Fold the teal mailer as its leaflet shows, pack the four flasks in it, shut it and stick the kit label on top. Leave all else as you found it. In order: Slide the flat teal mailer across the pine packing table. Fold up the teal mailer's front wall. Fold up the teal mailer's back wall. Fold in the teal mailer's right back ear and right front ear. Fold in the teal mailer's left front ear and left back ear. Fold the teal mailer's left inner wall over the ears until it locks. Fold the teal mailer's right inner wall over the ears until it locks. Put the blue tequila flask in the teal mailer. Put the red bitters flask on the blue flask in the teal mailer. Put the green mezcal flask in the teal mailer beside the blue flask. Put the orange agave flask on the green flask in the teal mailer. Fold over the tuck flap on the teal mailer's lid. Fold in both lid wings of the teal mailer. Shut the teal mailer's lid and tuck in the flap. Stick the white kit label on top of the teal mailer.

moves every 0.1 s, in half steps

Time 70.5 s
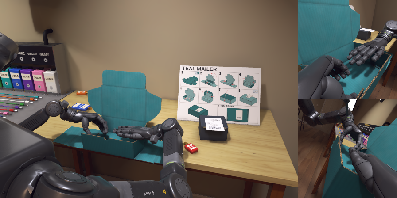C523 R477647454452587506426455550025t551605574i526640601m505650606r483645597l460623585e513625366 L444634465551576460426515435045t515483624i521424626m504424625r488422621l472421609e339636436

L504434522
L486432528497498497500t500505500i500497500m500497500r500498500l500497500
L446454535487494491500t500502500l500497500
L411480544478488483500t499501500i500496500m500496500r500498500l500497500
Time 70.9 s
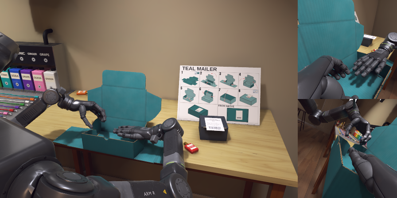C523 R477647454452587506426455550025t551605574i526641601m505650606r483645597l460623585e513625366 L442623469553575460427516433051t516488624i521422626m504422625r487420621l472419609e338631440

L395494547474484481500e430504452
L396498540474482479500t499502500i500496500m500496500r500496500l500496500
L395510526475474474500t500503500i500496500m500496500r500496500l500497500
L394522512476466473500t500503500m500496500r500496500l500496500
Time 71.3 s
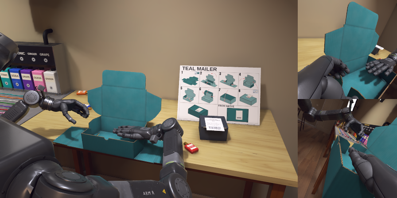C523 R477647454452587506426455550025t551605574i526641601m505650606r483645597l460623585e513624366 L418621478571555456441513421058t515490624i521417626m504417625r487416621l472414609e323633428

L394530498477460471500t500505500i500495500m500494500r500494500
L400536485479460473500i500497500m500497500r500496500l500497500e477556362
L413544461482464478500t500506500i500494500m500494500r500494500l501497499
R500520497 L431548439486472482500t500503500i500497500m500497500r500497500l500497499
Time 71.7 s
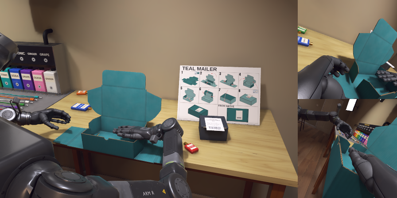C523 R477647454451587506426455550025t551605574i526641601m505650606r483645597l460623585e513624366 L398628476589535472467509406068t515495624i521412626m504412625r487411621l472410609e317643400

L444552425489478485500t500505500i500494500m500495500r500495500l500495498
L451556414491480489500i500497500
L452556413491482489500t500505500i500495500m500495500r500495500l500495498
L460548425492486490500t500504500
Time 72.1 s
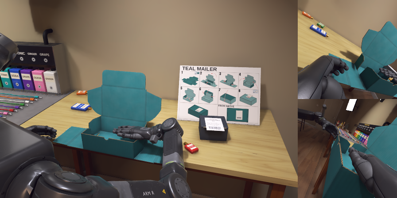C523 R477647454451587506426455550025t551605574i526641601m505650606r483645597l460623585e513624366 L386638459596525484483505402078t515500624i521406626m504406625r487406621l472405607e321647369

L481526458496492496500
L498508487
Rm500499500
Rm500503496
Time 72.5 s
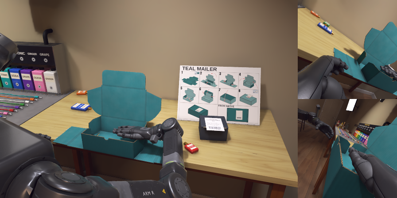C523 R477647454451587506426455550025t551605574i526641600m505649607r483645597l460623585e513624367 L383642454597522488486503401083t515503624i521404626m504404625r487404621l473403606e323646360

hold
hold
L503500503
L504500504
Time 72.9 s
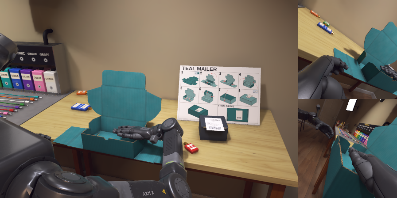C523 R477647454451587506426455550025t551605574i526641600m505650607r483645597l460623585e513624366 L383642454597522487486503401083t515503624i521404626m504404625r487404621l473403606e323646360

hold
L503500503
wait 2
R494520497 L513526506493490496500t500496500i500503500m500503500r500503500l500502501
R489522498 L522550512486478495500t500496501i500501500m500501500r500505500l500504502e521506474
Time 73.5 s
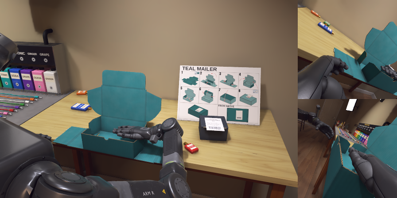C523 R477647454451587506426455550025t551605574i526641600m505650606r483645597l460623585e513624366 L384643455597521489488502401082t515502624i521405626m504405625r487404621l473403606e324647360

R484522496t500500501 L528560514483472495500t500490501i500503500m500503500r500505500e514500472
R484522496 L526554519484474496500t500496500m500504500r500504500l500502501e498494487
R481522497 L527538536487482496500i500503500m500505500r500503500l500503501e495502517
R484522496 L528516550496490499500t500500499i500503499m500505500r500504500l500504501e500514541
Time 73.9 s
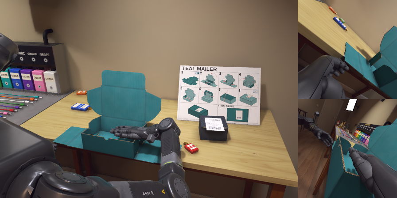C523 R474647454451587505426456550025t550605575i526641600m505650606r483645597l460623585e512625367 L389654458598517503504492400072t515495625i521408626m504408625r487409621l473407608e326647358

R490522496t501499500 L523468540517498502500t500498500m500504500
R496522496 L516428521538504505500t500496500i500504500m500505500r500504500l500503501
Rt501500499 L520412510551508509500t500498500i500502500m501499500
L528418514556508513500t500493500i500505500m501498500r500503500l500503500
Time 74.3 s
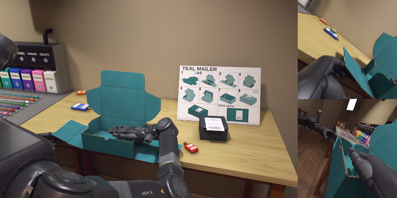C523 R472647454451587504426456550026t550605575i526641600m505650606r483645597l460623585e512625367 L393644465598519506504512401063t515492625i521412625m504416625r487417621l473412609e328650364

L533434517556508516500t500488499i500507500m500503499
R500522497500502506500 L535448518556510519500r500501500l500501499
L530462517555510517500t500488499i500508500m500504500
L526474519555510517500t500506500i501499500m500499501r500501500
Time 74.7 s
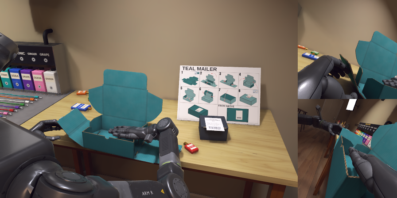C523 R472647454451587505426456551025t551605574i526641600m505650606r483645597l460623585e512625367 L399633469596528509494549413046t515480624i520421625m504419624r487416621l473415609e333655372

L523480519553512519500
L522482520555512520500t500508500i501496500m500499500r500502500l500502500
L522482520555512517500t500503500i501496500r500501500l500501500
L522484520555510517500i501497500r500501500
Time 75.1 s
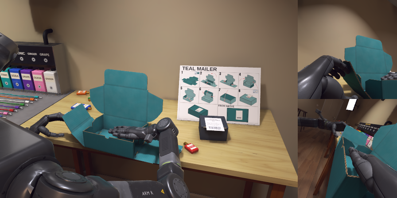C523 R472647454451587505426456551025t551605574i526641600m505650606r483645597l460623585e512625367 L402630472593535513482574435054t515488624i521420625m504418625r487417621l473416609e339658382

L523484519553510519500
R501520493i500502497 L522484517553510519500t500499500r500501500l500501500
Rt500500501 L522484517553512519500
L523484519553512519500i500499500r500501500
